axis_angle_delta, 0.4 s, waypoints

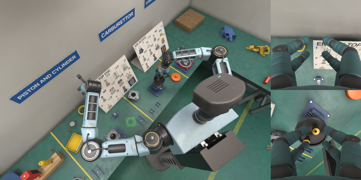R 463 -137 213, 1 -1 -100, -56 -83 0, 29, tips 19 -22 131, 19 22 131, -19 22 131, -19 -23 131. L 584 414 340, 60 23 -77, 36 -93 0, 26, tips 18 21 131, 19 -21 131, -19 -22 131, -19 21 131. Base. Camera 56 337 1144, 38 -22 -90, -49 -87 0

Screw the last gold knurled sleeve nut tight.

right position: -0.6 0.4 -0.6; rotation: 0.55 0.83 0.00 21.0; gripper: 2.8; thumb: 0.0 0.1 0.0; index: 0.0 0.0 0.0; middle: 0.0 -0.1 -0.1; ring: 0.0 0.0 -0.1
left position: 0.0 0.0 0.0; gripper: 2.5; index: 0.0 -0.1 0.0; middle: 0.0 0.0 0.0; ring: 0.0 0.0 0.0
base: 0.0 0.0 0.0
